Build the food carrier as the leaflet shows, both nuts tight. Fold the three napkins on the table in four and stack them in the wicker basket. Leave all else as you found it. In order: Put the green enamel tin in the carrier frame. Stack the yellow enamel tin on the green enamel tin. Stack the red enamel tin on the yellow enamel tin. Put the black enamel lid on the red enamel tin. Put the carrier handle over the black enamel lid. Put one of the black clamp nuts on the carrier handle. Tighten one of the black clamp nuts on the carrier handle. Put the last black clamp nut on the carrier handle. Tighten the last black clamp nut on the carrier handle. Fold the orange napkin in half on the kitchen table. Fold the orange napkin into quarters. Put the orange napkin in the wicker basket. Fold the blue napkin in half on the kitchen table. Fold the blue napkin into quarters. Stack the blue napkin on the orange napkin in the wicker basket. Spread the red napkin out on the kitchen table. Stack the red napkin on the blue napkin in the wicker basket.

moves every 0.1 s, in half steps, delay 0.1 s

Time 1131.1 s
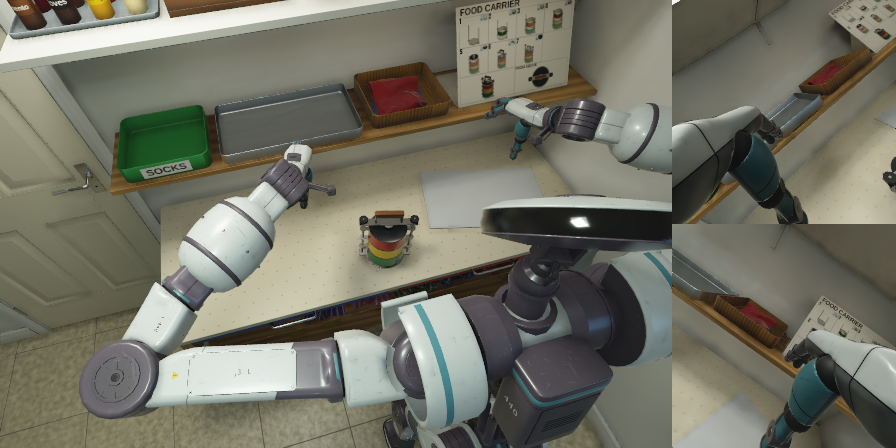C555 R617699469488595529465469589119t521486652i530630654m505630655e739663383 L473699428499595531501531405119t521514652i530371654m506370654e411669290

hold
hold
hold
hold
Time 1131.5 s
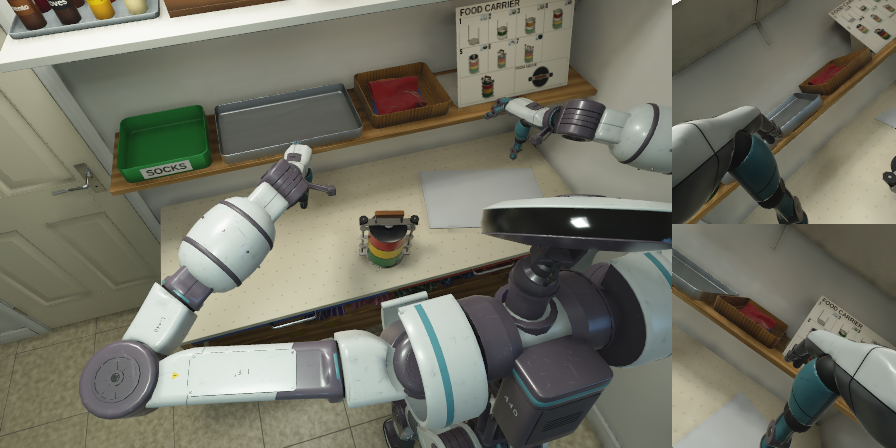C555 R617699469488595529465469588119t521486652i530630654m505630655e739663383 L473699428499595531501531405119t521514652i530371654m506370654e412669290

done
